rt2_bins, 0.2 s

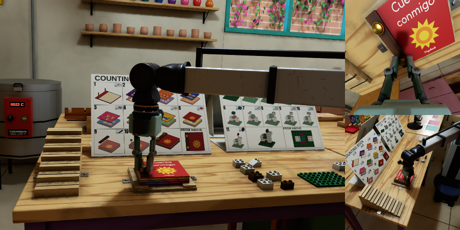R 740 -407 921, 0 0 -100, -87 49 0, 19. Camera 870 413 1202, -23 -96 -17, -97 23 5

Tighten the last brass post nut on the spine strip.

0 128 128 128 128 128 47 231
